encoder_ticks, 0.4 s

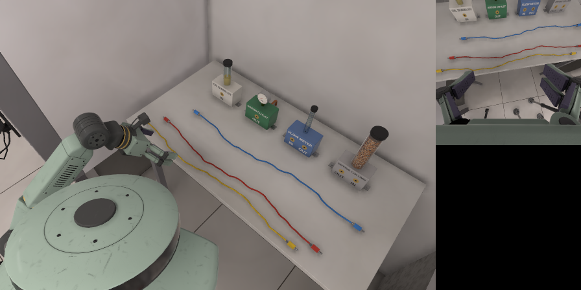R joints -113 96 35 128 44 85 -2, 486 112 288, 54 -38 -75, -54 -84 4, 120. Torso joints 610. Base. Camera 41 -239 1026, 56 21 -80, 35 -94 0
768,3136,2448,3500,2545,3011,2027,120,610,0,0,2048

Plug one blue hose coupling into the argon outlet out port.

824,3156,2533,3497,2625,2948,2012,75,610,0,0,2048
